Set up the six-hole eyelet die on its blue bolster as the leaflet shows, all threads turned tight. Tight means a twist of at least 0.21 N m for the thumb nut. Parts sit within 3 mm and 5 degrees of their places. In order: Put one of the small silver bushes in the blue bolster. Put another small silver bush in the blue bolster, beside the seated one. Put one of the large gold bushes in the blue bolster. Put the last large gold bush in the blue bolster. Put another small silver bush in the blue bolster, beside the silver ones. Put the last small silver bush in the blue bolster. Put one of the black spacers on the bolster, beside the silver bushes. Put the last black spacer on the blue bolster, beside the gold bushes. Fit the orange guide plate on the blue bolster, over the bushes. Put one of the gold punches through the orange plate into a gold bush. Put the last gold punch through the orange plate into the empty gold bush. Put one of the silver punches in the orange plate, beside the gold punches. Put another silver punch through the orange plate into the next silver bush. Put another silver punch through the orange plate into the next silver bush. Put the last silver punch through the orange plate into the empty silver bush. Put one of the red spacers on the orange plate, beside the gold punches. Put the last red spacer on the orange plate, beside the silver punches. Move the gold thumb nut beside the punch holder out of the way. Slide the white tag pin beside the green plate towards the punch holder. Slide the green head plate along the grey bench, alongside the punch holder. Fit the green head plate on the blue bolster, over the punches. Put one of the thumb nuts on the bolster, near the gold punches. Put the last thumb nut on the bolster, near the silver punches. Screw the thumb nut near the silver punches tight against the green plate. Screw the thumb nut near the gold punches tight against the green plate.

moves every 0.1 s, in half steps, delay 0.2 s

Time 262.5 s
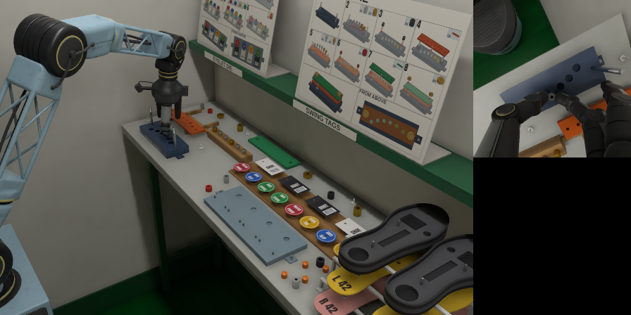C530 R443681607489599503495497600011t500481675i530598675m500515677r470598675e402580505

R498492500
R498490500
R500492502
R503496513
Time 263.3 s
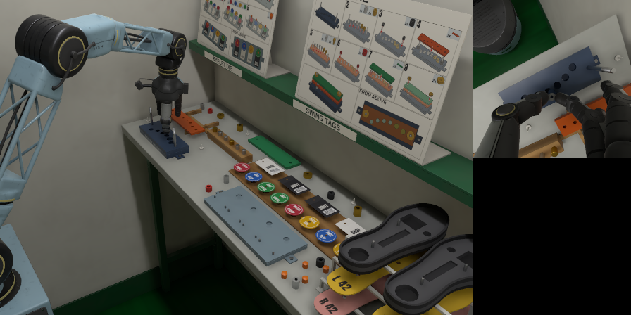C530 R443679609489599503495497600011t500481675i530598675m500515678r470598675e403581506

R503504507
R500502500
hold
R500502500
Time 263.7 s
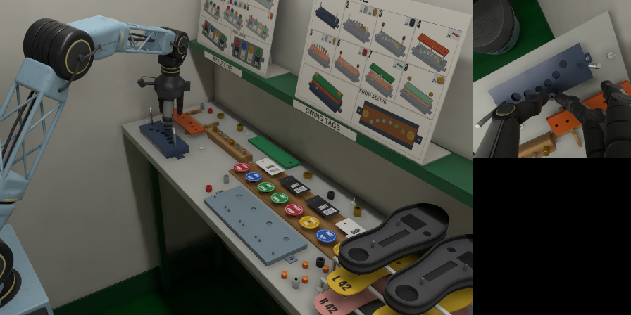C530 R444680614489599503495497600011t500481675i530598675m500515678r470598675e404583510

hold
hold
Rt500503499m500496499
Rt500500499m500499500
Rt500499500m500501500
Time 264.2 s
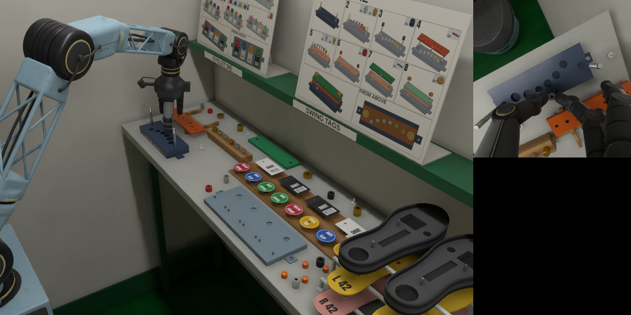C530 R444680614489599503495497600011t500481675i530598675m500515678r470598675e404583510

Rt500499500
Rt500499500m500501499
Rt500498500m500501500
Rt500495500i500502499m500505500r500502499
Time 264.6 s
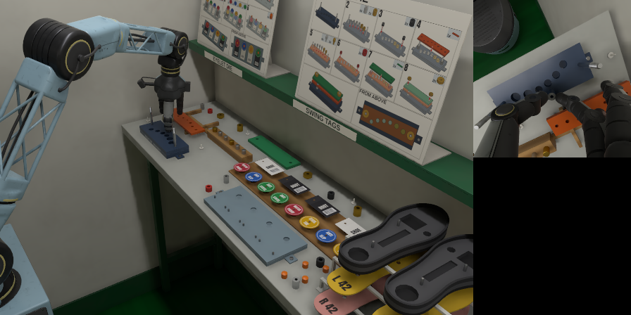C530 R444680614489599503495497600013t500480675i530598675m500516678r470598675e404583510

Ri500514492m500506500r500514492
Ri500516490m500505500r500516490
Ri500514491r500514491
Ri500510492r500510492
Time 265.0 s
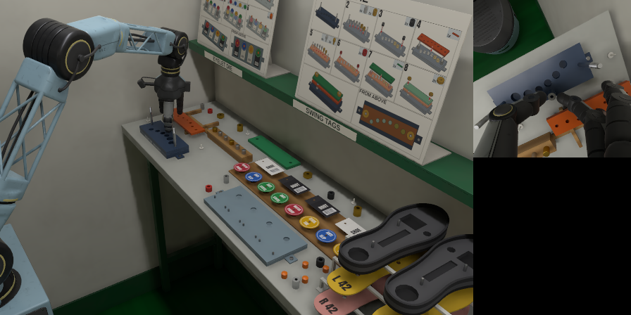C530 R444680614489599503495497600020t500477675i530602674m500520678r470602674e404583510

Ri500511491r500511491
Ri500509492r500509492
hold
Ri500503497r500503497
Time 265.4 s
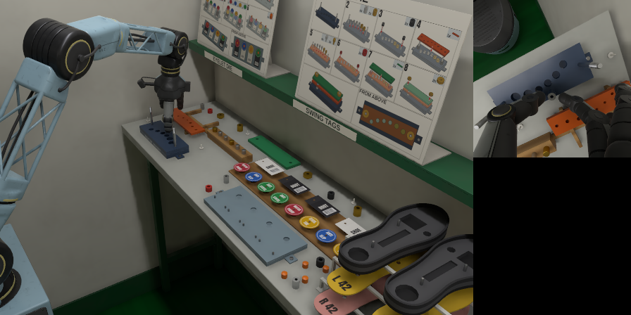C530 R444680614489599503495497600024t500475675i530616664m500523678r470616664e404583510

hold
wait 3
R500502498
hold
hold
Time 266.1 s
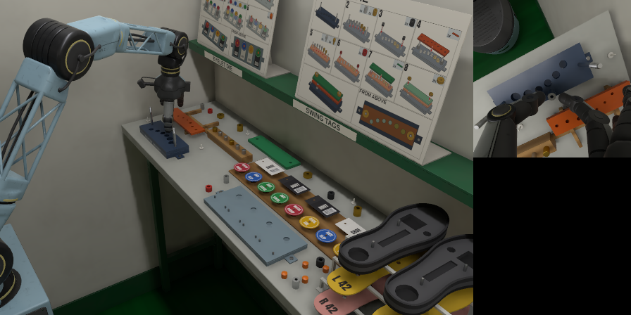C530 R444680614489599503495497600024t500475675i530624657m500523678r470624657e404583510

hold
Rt500502500m500497500
Rt500504500m500496500
hold
Rt500504500m500496500
Rt500504500m500496500
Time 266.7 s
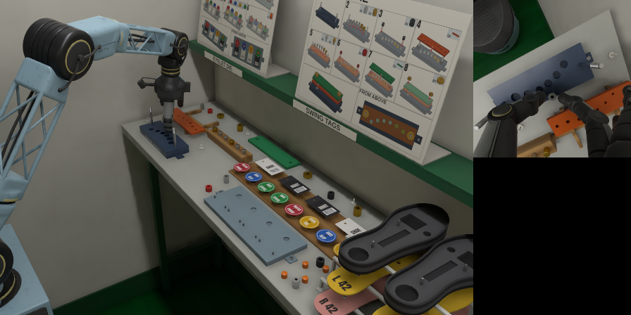C530 R444680613489599503495497600021t500476675i530624657m500521678r470624657e404583510

Rm500496500
Rt500504500m500496500
Rt500499500m500499500
Rt500502499i500498502m500495498r500498502
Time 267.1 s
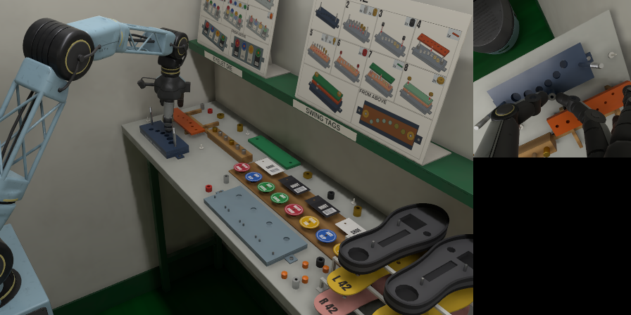C530 R444680613489599503495497600013t500481675i530624657m500517678r470624657e404583510

Rt500504498i500494505m500491496r500495505
Rt500505498i500493506m500492497r500493506
Rt500506498i500492506r500492506
Ri500492506r500492506
Ri500492506r500492506
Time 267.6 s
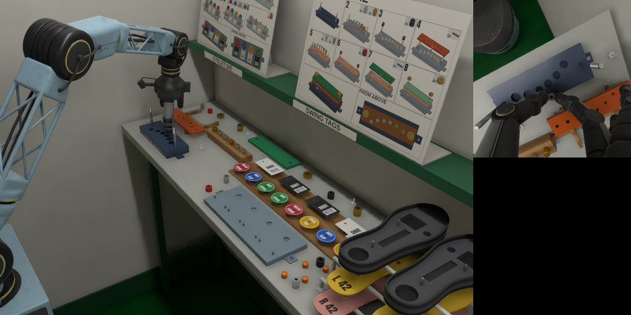C530 R444680613489599503495497600011t500481675i530620661m500515677r470621661e404583510

Rt500505499i500492505r500492505
Ri500492505r500492505
Ri500492505r500492505
R500498500i500492505r500492505
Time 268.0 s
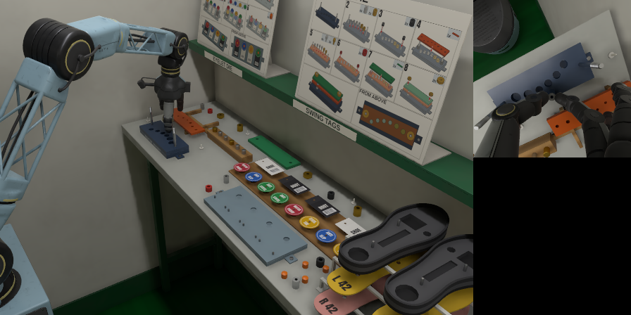C530 R444680613489599503495497600010t500482675i530610668m500515678r470611668e404583510

R500496500i500492504r500492505
R500496500i500492504r500493503
R500496500
R497496493
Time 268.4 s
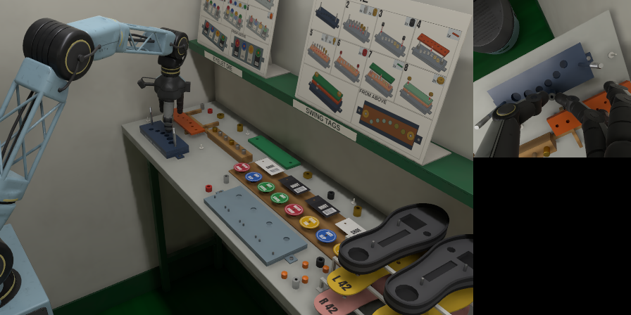C530 R444680613489599503495497600010t500482676i530601673m500515678r470601674e404583510

R496494481i500498501r500498501
R494496468
R495498464
R496502473
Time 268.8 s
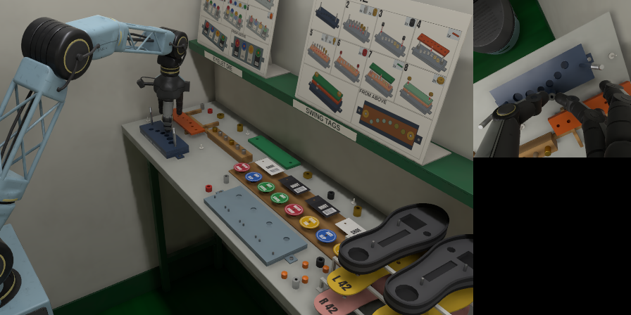C530 R444679612489599503495497600010t500482676i530596676m500515678r470596675e404582508

hold
hold
R500502500
hold
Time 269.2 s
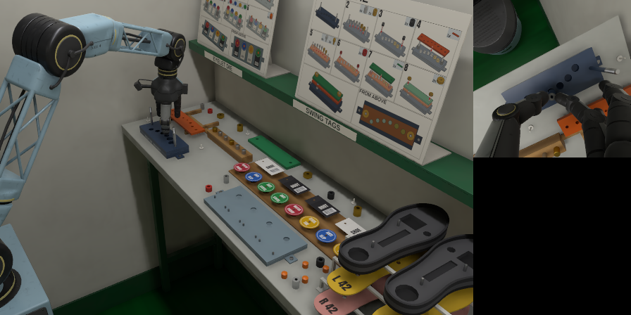C530 R443679607489599503495496600010t500482676i530595676m500515678r470595676e402579504

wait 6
R498500500
hold
R500504500
R502504498
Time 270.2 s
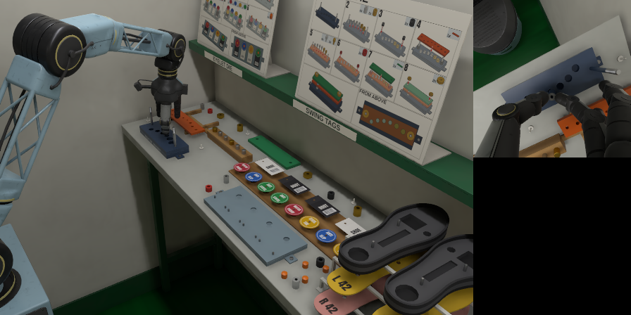C530 R442680607489599503495497600010t500482676i530595676m500515678r470595676e402579504

R502506498
R502504500
R502504500
R502504500
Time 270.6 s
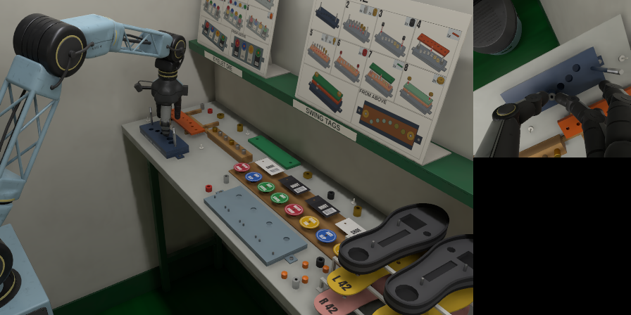C530 R443680606489599503495497600010t500482676i530595676m500515678r470595676e402579504

R500504500
R500504500
hold
hold
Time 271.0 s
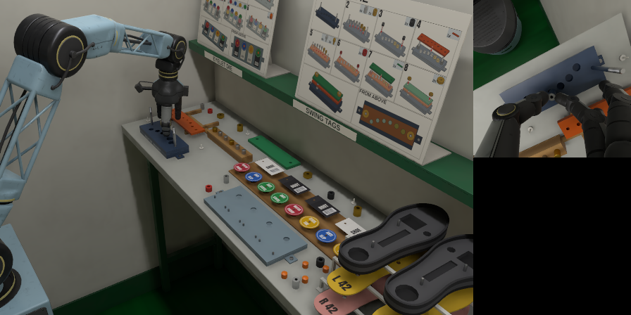C530 R443681607489599503495497600010t500482676i530595676m500515677r470595676e402580505

hold
hold
R498498500
R498494500
R498492500
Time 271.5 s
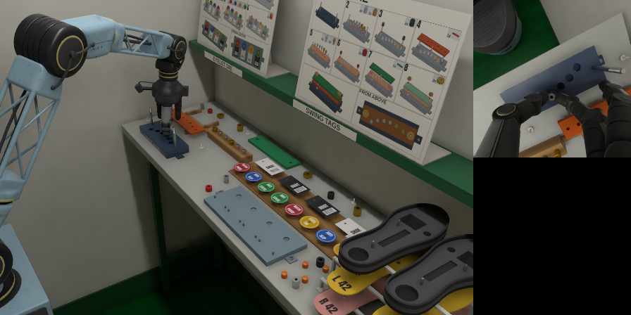C530 R443681607489599503495497600010t500481676i530595676m500515677r470595676e402580505

R500492502t500506497
R501494513t500503499i500502499m500497499r500503499
R505498526t500502499m500497499
R507500534t500497502i500529481m500505503r500529481
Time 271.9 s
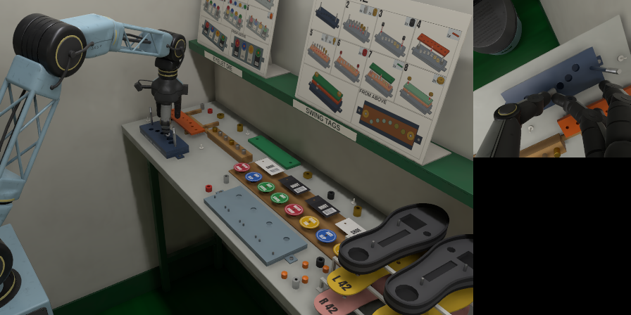C530 R443679607489599503495497600000t500486674i530595676m500509675r470595676e402579504

R505504534t500497502m500502503
R503510525t500499500i500523484m500501502
R501514515m500497501
R500516508t500506498m500499500
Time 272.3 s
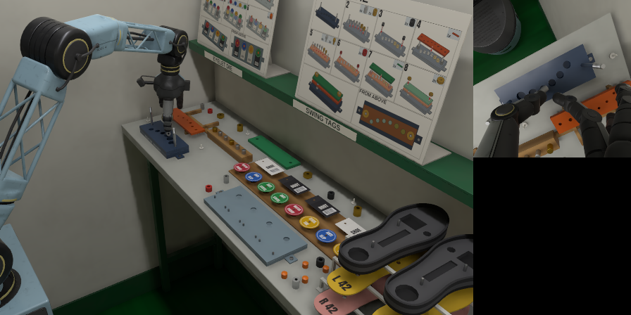C530 R444678612489599502495498600012t500476677i530620661m500511678r470620661e404582509

R501516506t500510497i500497502m500496498r500498502
R501516506t500512497i500493506m500495497r500493506
Ri500493506
Rt500511497i500492506r500492506
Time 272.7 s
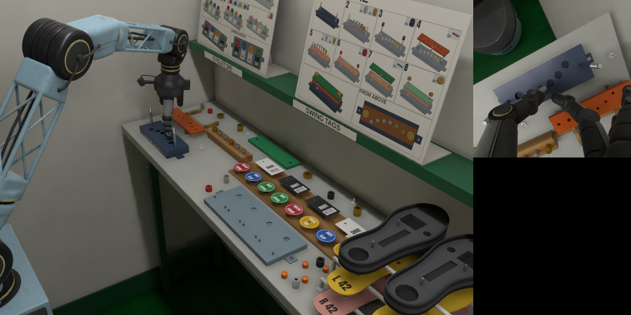C530 R444678612489599501495499600011t500474677i530623658m500508677r470623658e404583510

Ri500492506r500493505
Ri500492506r500493505
Ri500492505r500492505
Ri500493504
